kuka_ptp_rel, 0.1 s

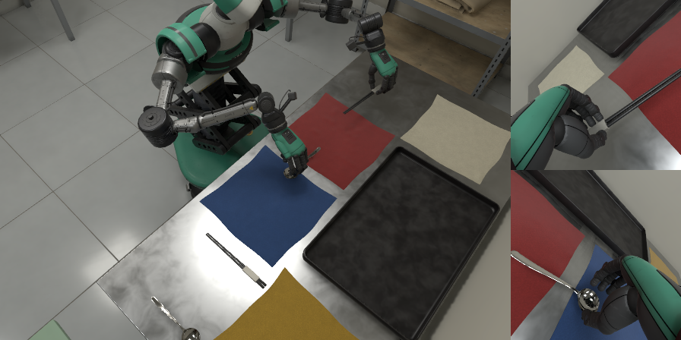R joints 99 58 -68 112 56 -81 49, 618 -218 48, 5 -7 -100, 100 1 5, 38, tips 15 21 124, 21 74 126, 4 74 125, -12 74 122, -28 76 109. L joints 91 50 -50 101 61 -85 32, 640 209 82, 0 -1 -100, -99 16 0, 13, tips 16 -34 123, 21 -63 125, 4 -63 125, -12 -61 122, -28 -61 109. Torso joints 90. Base. Camera 1022 -824 1042, -39 42 -82, 73 68 0

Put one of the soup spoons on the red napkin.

R: PTP_REL {A1 -0.03, A2 -0.18, A3 -0.03, A4 -0.39, A5 -0.06, A6 0.14, A7 -0.18}
R: GRIP(53.6)
R: SET_thumb({thumb_x 0.0, thumb_y -5.3, thumb_z 0.0})
R: SET_index({index_x 0.0, index_y 5.2, index_z 0.0})
R: SET_middle({middle_x 0.0, middle_y 5.2, middle_z 0.0})
R: SET_ring({ring_x 0.0, ring_y 5.2, ring_z 0.0})
R: SET_little({little_x 1.0, little_y 3.4, little_z 0.0})
L: PTP_REL {A1 0.86, A2 -2.82, A3 -1.03, A4 -1.85, A5 -1.55, A6 -0.71, A7 1.12}
L: GRIP(0.0)
